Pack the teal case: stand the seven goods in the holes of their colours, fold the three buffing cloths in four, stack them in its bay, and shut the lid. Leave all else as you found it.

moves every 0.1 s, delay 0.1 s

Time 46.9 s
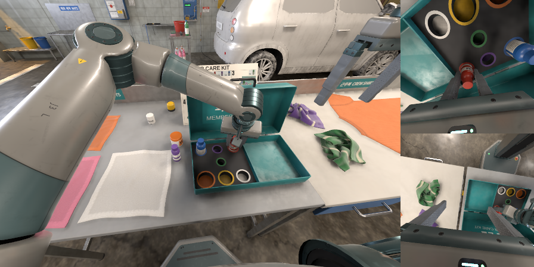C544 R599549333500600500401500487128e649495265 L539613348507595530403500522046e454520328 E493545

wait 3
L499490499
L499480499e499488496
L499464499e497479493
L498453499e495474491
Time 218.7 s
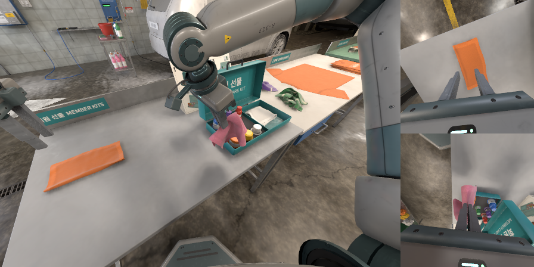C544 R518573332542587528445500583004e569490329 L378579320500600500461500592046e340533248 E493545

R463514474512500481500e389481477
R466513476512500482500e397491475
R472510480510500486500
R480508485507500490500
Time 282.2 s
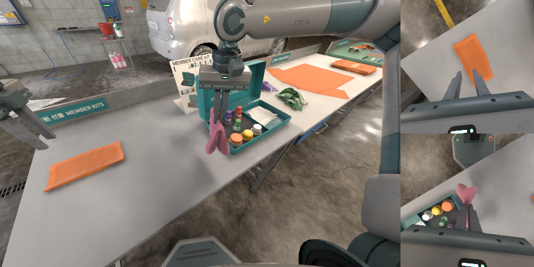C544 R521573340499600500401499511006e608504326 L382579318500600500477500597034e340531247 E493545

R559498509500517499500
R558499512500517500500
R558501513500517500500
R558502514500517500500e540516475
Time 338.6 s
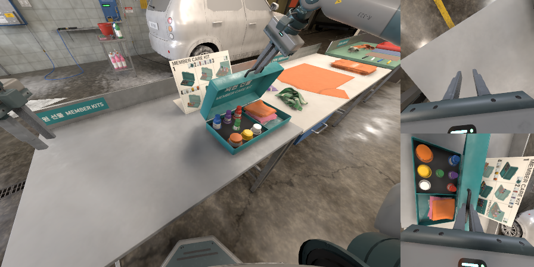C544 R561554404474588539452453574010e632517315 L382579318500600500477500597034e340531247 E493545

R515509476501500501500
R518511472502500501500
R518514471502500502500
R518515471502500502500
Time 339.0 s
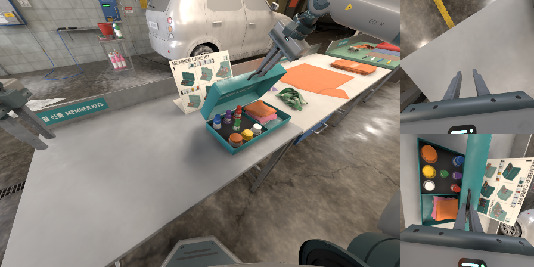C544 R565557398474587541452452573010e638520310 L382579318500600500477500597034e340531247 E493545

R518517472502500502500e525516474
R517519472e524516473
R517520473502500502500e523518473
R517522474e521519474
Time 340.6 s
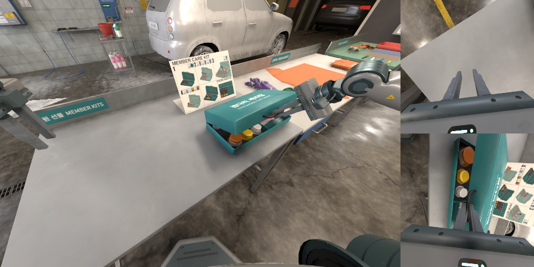C544 R583590370467580550456440566010e664547275 L382578318500600500477500597034e340531247 E493545

R505524492501500502500
R504521493501500502500
R503519494
R503518495501501501500
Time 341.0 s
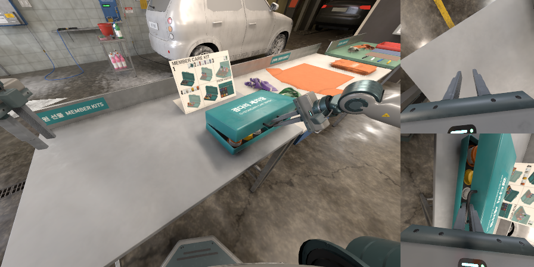C544 R585599367465578552456438565010e666550269 L382578319500600500477500597034e340531247 E493545

R502518495
R502516496
R501510496500500501500
R501505497
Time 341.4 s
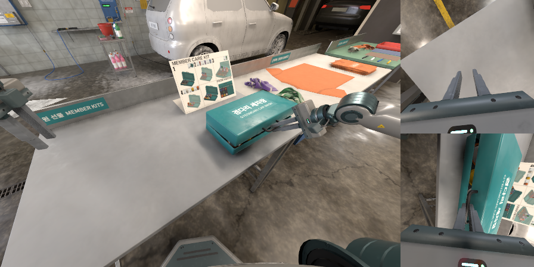C544 R586606366465577554457436564010e666552267 L382578318500600500477500597034e340531247 E493545

hold
hold
hold
R501502498
R501505498
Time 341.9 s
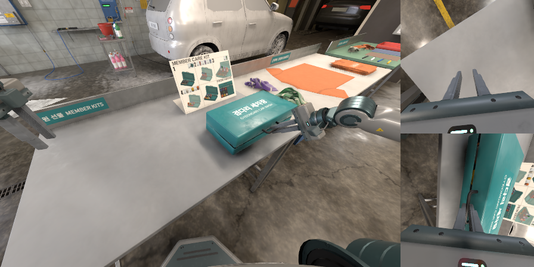C544 R586607366465576554457435563010e667552266 L382578318500600500477500597034e340531247 E493545

R501507497
R501509497
R501509497
R501508497499500500500
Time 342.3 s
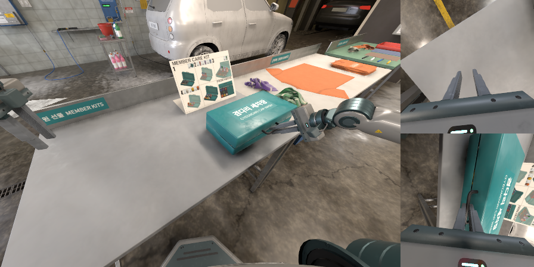C544 R586608366464576554458435563010e667553266 L382578318500600500477500597034e340531247 E493545

R501506498
hold
hold
hold
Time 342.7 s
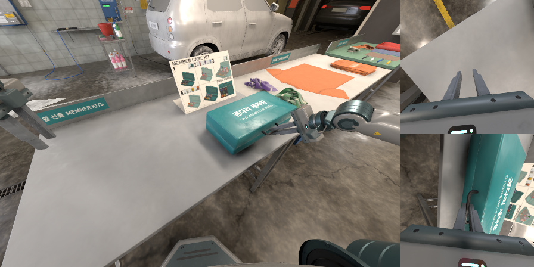C544 R586609366464576555458435563010e667553266 L382579319500600500477500597034e340531248 E493545

R501503498498500500512
R501501498
R500498499
hold
hold
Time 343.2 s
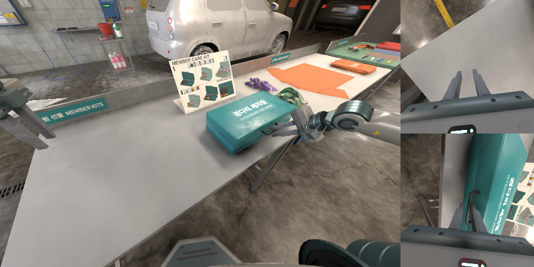C544 R586610366464577553458436564022e666553266 L382578319500600500477500597034e340531247 E493545

hold
hold
hold
hold
R503493495
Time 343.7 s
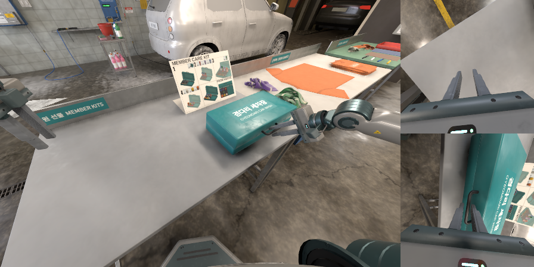C544 R586609366464577553458436564022e666553266 L382578319500600500477500597034e340531247 E493545

R506486490
R509480486
R510476482
R511471480498499498500
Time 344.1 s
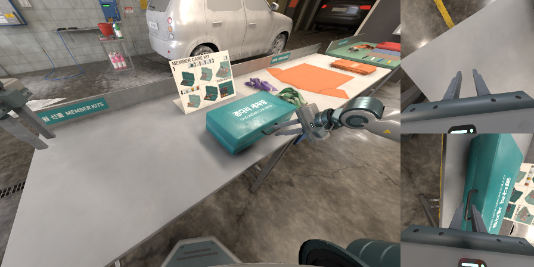C544 R588605363464577553458436564022e667553263 L382578318500600500477500597034e340531247 E493545

R511467477496499497500
R512463475493498495500
R512463474492498495500
R510467478493498495500
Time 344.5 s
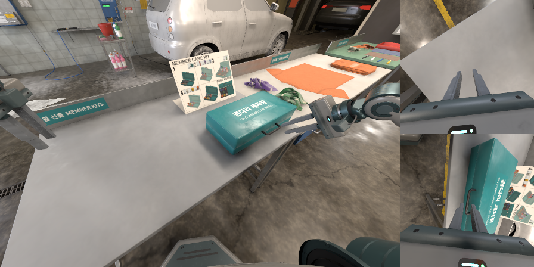C544 R593593355467581548454442567022e668553257 L382578319500600500477500597034e340531247 E493545

R508475483494498496500
R504485489
hold
hold
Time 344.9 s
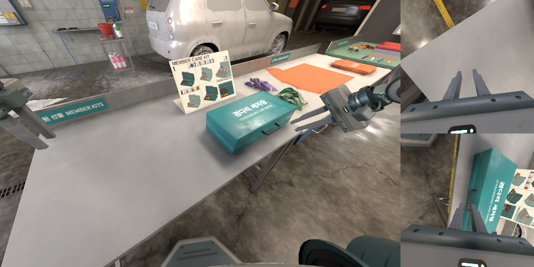C544 R595587350469585543451447569022e668552258 L382578319500600500477500597034e340531247 E493545

hold
R500499499
hold
hold
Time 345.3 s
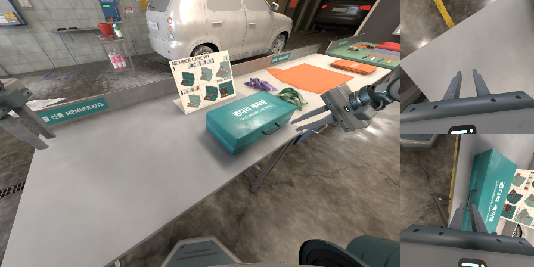C544 R595586350469585543451447569022e668552258 L382578319500600500477500597034e340531247 E493545

hold
hold
hold
hold
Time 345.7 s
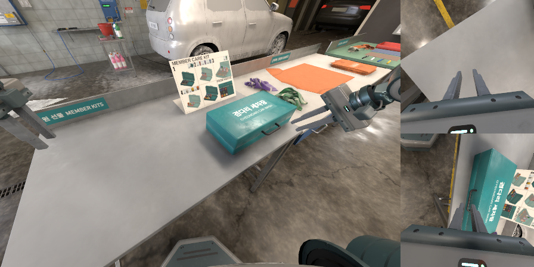C544 R595586350469585543451447569022e668552258 L382578319500600500477500597034e340531247 E493545

done
